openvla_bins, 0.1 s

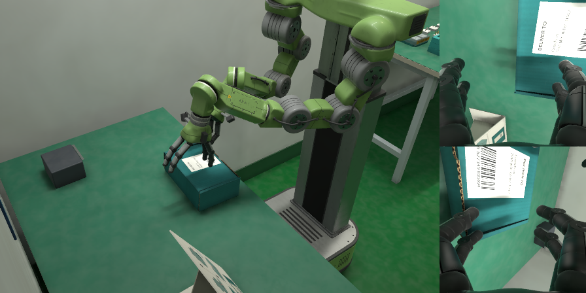R -82 -27 1496, -55 83 2, -49 -31 -81, 77, tips 19 -53 144, 18 40 147, -18 40 147, -18 -55 144. L -97 52 1357, -24 84 49, 81 -11 57, 126, tips 19 72 147, 18 -74 147, -18 -74 146, -18 71 147. Base. Camera 1830, 1 -79 -62

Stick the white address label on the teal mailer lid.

134 120 127 122 124 133 166 128 142 132 128 123 128 128 123 128 128 153 136 145 127 123 125 125 133 255 128 128 128 128 128 128 128 128 128 128 128 128 128 128 128
